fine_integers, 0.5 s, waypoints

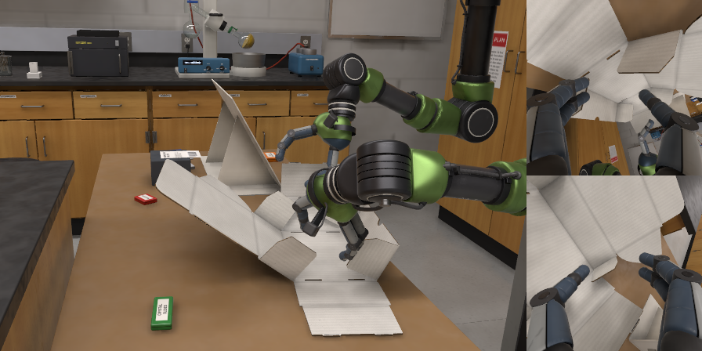R 492 -116 154, 70 14 -69, 67 -46 58, 70, tips 0 -44 146, 12 42 146, -12 42 147. L 477 122 98, -9 -53 -84, 75 -59 30, 70, tips 0 44 146, 12 -43 147, -12 -43 147. Base. Camera 692 947 464, -12 -95 -29, -99 11 3
49231,-11595,15448,22281,14457,10500,6969,0,-4434,14574,1152,4243,14637,-1151,4247,14666,47656,12160,9757,24114,10502,-4249,6991,0,4428,14565,1152,-4265,14673,-1151,-4282,14699,0,0,0

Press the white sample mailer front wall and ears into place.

47449,-4763,8883,28363,6162,6855,6998,0,-4378,14493,1151,4279,14638,-1151,4283,14668,45624,18415,7528,18468,14014,-9006,6982,0,4455,14565,1151,-4294,14675,-1152,-4294,14691,3,7,2
